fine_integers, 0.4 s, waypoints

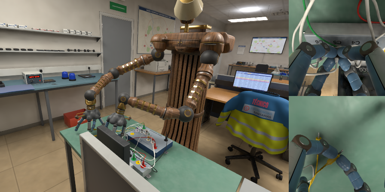R 738 -309 36, 1 1 -100, -70 -71 -1, 4, tips 0 -11 161, 123 0 174, -1 12 162, -124 0 174. L 719 -78 72, 33 -5 -94, -65 71 -27, 12, tips 0 15 175, 13 1 174, 0 -16 175, -16 1 175. Base. Camera 1219 665 661, -70 -65 -30, -69 72 5
73795,-30896,3615,-28982,11835,-31,402,0,-1140,16146,12253,24,17441,-55,1221,16174,-12383,-20,17425,71908,-7759,7201,-10700,26308,-2536,1175,0,1501,17474,1332,73,17372,43,-1634,17498,-1550,102,17505,0,0,0

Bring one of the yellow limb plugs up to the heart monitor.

72428,-31083,13030,-27481,10073,1081,0,-100,162,15047,12079,23,17552,377,-784,14474,-12948,-30,17058,69797,-7988,13486,-11014,26894,-1961,3803,0,3149,17884,3141,-11,17850,39,-3093,17882,-3144,36,17912,-1,-8,-1
